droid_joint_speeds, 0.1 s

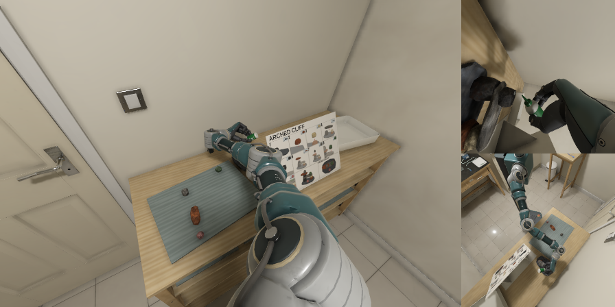R joints 44 55 -47 45 -7 -87 38, 414 -742 138, -75 -52 -41, 50 -85 18, 24, tips 15 26 124, 24 66 126, 7 64 125, -10 43 56, -22 42 51. Torso joints 764. Base. Head -57 41. Camera 99 -78 673, 40 -63 -66, -84 -54 0

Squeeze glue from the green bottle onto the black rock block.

[-0.07, 0.29, 0.03, 0.72, 0.57, -0.20, 0.50, 0.90, 0.000, 0.000, 0.000, 0.000, 0.000, 0.000, 0.000, 0.000, 0.000, 0.000, 0.000, 0.000, 0.000, 0.000, 0.000, -0.005, 0.000, 0.000, 0.00, 0.00, 0.00]
